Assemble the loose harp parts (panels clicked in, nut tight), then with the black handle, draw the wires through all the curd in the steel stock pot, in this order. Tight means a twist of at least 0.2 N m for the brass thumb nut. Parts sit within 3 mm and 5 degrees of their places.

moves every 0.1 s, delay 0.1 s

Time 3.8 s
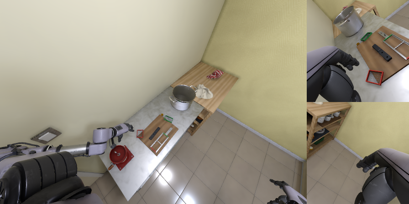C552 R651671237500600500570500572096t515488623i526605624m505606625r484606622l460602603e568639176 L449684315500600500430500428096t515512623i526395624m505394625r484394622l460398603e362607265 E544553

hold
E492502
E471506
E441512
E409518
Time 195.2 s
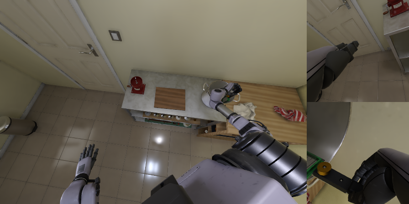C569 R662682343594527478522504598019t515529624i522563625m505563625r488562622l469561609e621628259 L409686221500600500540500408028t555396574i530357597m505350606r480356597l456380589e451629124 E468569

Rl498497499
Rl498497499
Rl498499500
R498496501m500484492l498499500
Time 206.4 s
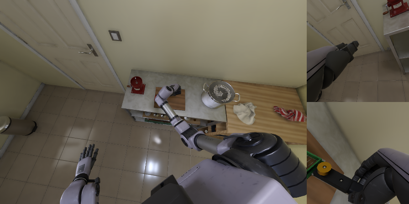C569 R552703346539592491519502598019t515529624i522563625m505563625r488562622l469562609e559652253 L409686221500600500540500408028t555396574i530357597m505350606r480356597l456380589e451629124 E468569

R535536492505500521500r500493497l497498500
R532540492505500521500r500493498l497498500
R529542494506500521500r500494498l497497499
R525545494506501521500r500493498l497497499
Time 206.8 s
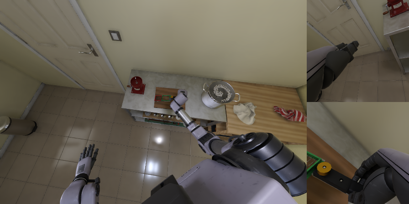C569 R564721343508600498519500598019t515529624i522563625m505563625r488563622l469562609e581651247 L409686221500600500540500408028t555396574i530357597m505350606r480356597l456380589e451629124 E468569

R521545495505501520500r500493498l497498500
R516541497504500518500r500493498l497498500
R512535498504500515500r500493497l497498500
R508528498503500512500t507549472r500493497l497498500
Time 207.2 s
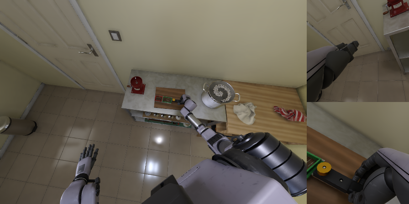C569 R569736342485599503519500598019t515529624i522563625m505563625r488563622l469562609e588649247 L410686221500600500540500408028t555396574i530357597m505350606r480356597l456380589e451629124 E468569

R505521499502500509500r500493497l497498500
R503513500502500505500r500494498l497498500
R501507500501500502500r500494498l497497499
R500503500500500501500r500494498l497497499
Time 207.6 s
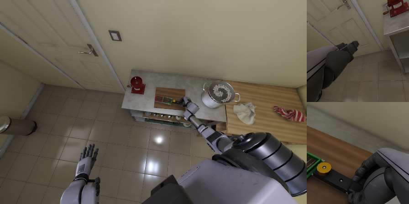C569 R570742342476597506519499598019t515529624i522563625m505563625r488563621l469562609e587649250 L409686221500600500540500408028t555396574i530357597m505350606r480356597l456380589e451629124 E468569

Rr500494498l497498500
Rr500494498l497499500
R501500500r500494498l497498500
Rr500494498l497498500
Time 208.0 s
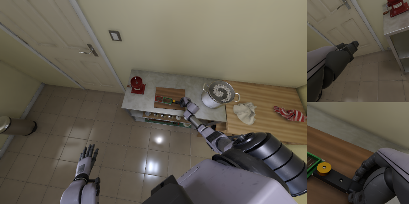C569 R570743342475597506519499598019t515529624i522563625m505563625r488563621l469562609e587649250 L409686221500600500540500408028t555396574i530357597m505350606r480356597l456380589e451629124 E468569

Rr499493498l497498500
R500499500r499493498l497498500
Rr500493498l497497499
R500500500t505537484i498479491m500489495r500495498l498498500
